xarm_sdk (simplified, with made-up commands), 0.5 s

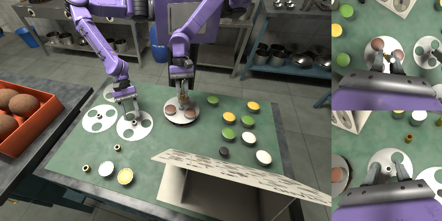R 573 -264 80, 60 22 -77, 34 -94 0, 46. L 504 -42 134, 50 4 -87, 8 -100 0, 22. Camera 979 -84 613, -63 -4 -78, -1 100 -5
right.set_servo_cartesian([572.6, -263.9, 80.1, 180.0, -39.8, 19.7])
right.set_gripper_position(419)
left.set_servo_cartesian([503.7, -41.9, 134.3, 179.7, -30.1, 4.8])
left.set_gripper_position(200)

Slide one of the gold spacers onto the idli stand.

right.set_servo_cartesian([572.5, -263.8, 80.2, 180.0, -39.8, 19.7])
left.set_servo_cartesian([503.4, -41.5, 78.7, 179.7, -30.0, 4.9])
left.set_gripper_position(3)
